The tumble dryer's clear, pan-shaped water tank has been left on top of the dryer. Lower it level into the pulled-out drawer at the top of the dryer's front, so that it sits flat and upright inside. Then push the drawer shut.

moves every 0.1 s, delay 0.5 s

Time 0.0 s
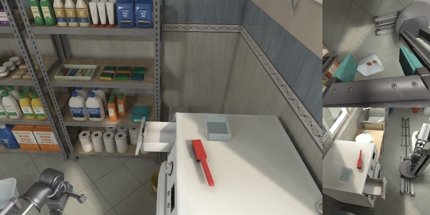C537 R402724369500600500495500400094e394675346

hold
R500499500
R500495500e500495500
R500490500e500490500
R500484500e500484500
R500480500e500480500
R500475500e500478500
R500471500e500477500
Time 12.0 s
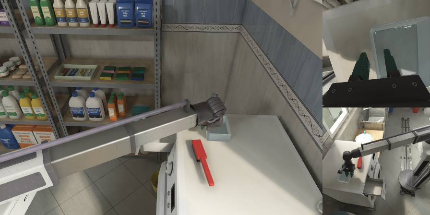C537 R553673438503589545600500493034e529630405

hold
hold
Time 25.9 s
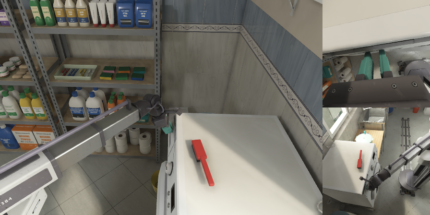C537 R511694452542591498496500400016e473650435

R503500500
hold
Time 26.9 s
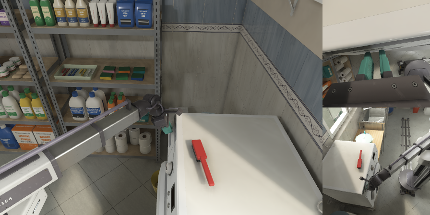C537 R509694452542591498496500400016e472650435

R478500501500500501540
R487501501500500501536
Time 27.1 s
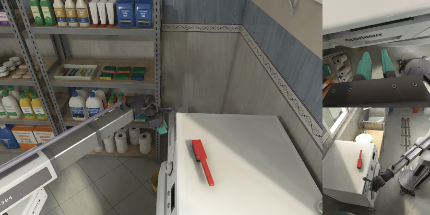C537 R502694452542591498496500400028e467650434

R492501501
hold
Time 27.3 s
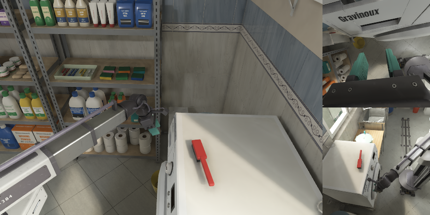C537 R493694452542591498496500400046e458650434

hold
hold
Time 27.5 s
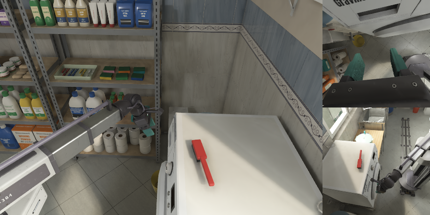C537 R487694453542591498496500400062e452650434

hold
hold
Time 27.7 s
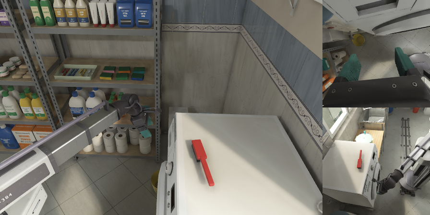C537 R485694453541591498496500400080e450650434

hold
hold
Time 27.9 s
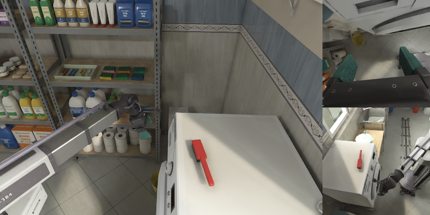C537 R484694453541591498496500400094e449650434

hold
hold
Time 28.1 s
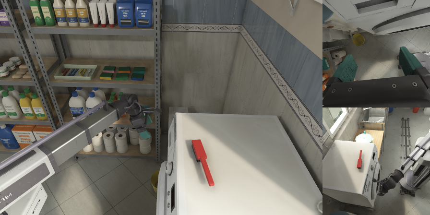C537 R484694453541591498496500400094e449650434

hold
hold
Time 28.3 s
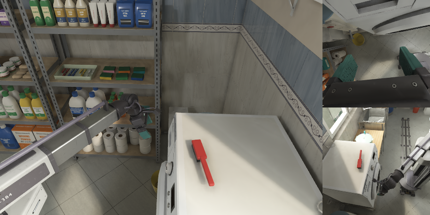C537 R484694453541591498496500400094e449650434

hold
hold
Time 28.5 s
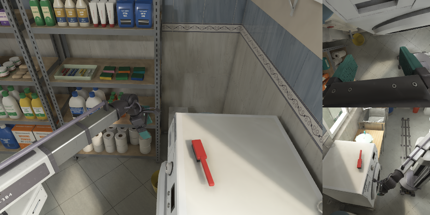C537 R484694453541591498496500400094e449650434

hold
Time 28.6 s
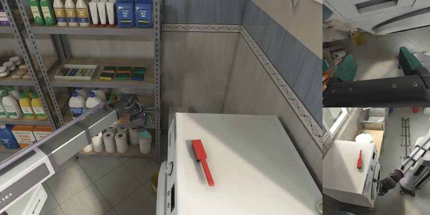C537 R484694453541591498496500400094e449650434

R500500500
done
